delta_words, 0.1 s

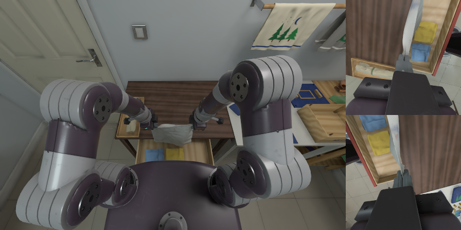R 113 642 342, -10 98 17, 1 -17 99, 5. L -97 643 346, 23 96 17, -1 18 -98, 2. Base. Head 0 57. Camera 1637, 0 84 54, 100 0 0

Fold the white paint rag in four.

R down 12 away 10 tipaway 1 close 5 L down 12 away 10 tipaway 1 open 1 B500500500
